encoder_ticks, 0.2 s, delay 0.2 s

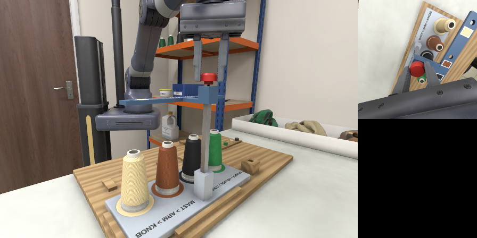R joints 72 57 28 0 95 35, 253 -598 299, 0 0 -100, -95 30 0, 31. Torso joints 546. Base. Camera 150 -935 284, 13 97 -21, 99 -13 2
2868,2701,2362,2048,3130,2451,31,546,0,0,2048

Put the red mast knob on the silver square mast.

2866,2698,2369,2045,3122,2954,25,546,0,0,2048
